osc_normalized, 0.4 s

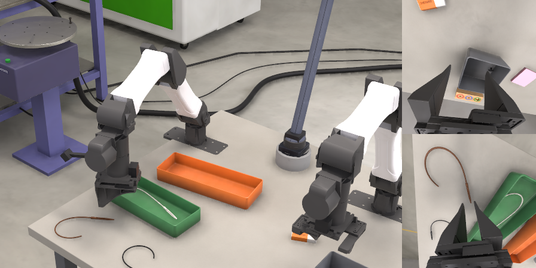R 516 -271 60, 2 0 -100, -89 -46 -2, 22. L 397 294 114, 3 -1 -100, 0 100 -1, 75. Camera 1510 680 1055, -72 -48 -51, -56 83 1

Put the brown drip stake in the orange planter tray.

[0.009, 0.001, -0.255, -0.001, 0.007, 0.000, 0.41, 0.000, 0.000, 0.000, 0.000, 0.000, 0.000, -1.00]
